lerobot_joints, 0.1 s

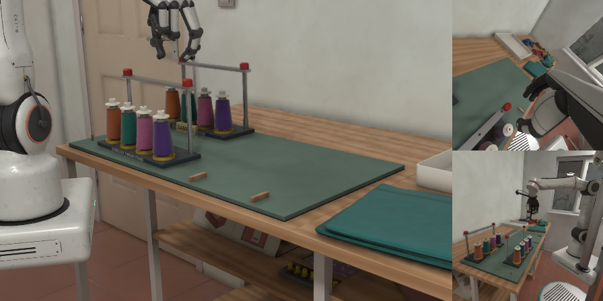R joints -59 -3 101 -72 110 69, 395 298 291, 1 1 -100, 74 -67 0, 60, tips 21 26 176, 34 107 178, 9 108 178, -14 57 94, -30 55 84. Torso joints 424. Base. Camera 281 -1173 466, 15 95 -28, 99 -17 -3
{"j1.pos": -59.1, "j2.pos": -3.4, "j3.pos": 101.4, "j4.pos": -71.5, "j5.pos": 109.6, "j6.pos": 68.9, "grip.pos": 44, "thumb_x.pos": 21.0, "thumb_y.pos": 26.1, "thumb_z.pos": 176.1, "index_x.pos": 34.1, "index_y.pos": 106.8, "index_z.pos": 177.7, "middle_x.pos": 8.9, "middle_y.pos": 107.6, "middle_z.pos": 177.6, "ring_x.pos": -13.9, "ring_y.pos": 57.3, "ring_z.pos": 93.7, "little_x.pos": -30.1, "little_y.pos": 55.2, "little_z.pos": 84.5, "t1.pos": 424.4, "forward.pos": 0.0, "left.pos": 0.0, "turn_left.pos": 0.0}

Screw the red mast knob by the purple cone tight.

{"j1.pos": -59.7, "j2.pos": -4.8, "j3.pos": 101.1, "j4.pos": -72.9, "j5.pos": 112.6, "j6.pos": 66.5, "grip.pos": 44, "thumb_x.pos": 21.0, "thumb_y.pos": 25.9, "thumb_z.pos": 176.1, "index_x.pos": 34.1, "index_y.pos": 106.8, "index_z.pos": 177.7, "middle_x.pos": 8.8, "middle_y.pos": 107.6, "middle_z.pos": 177.5, "ring_x.pos": -13.9, "ring_y.pos": 57.2, "ring_z.pos": 93.6, "little_x.pos": -30.4, "little_y.pos": 55.5, "little_z.pos": 84.3, "t1.pos": 424.4, "forward.pos": -0.1, "left.pos": 0.1, "turn_left.pos": 0.0}
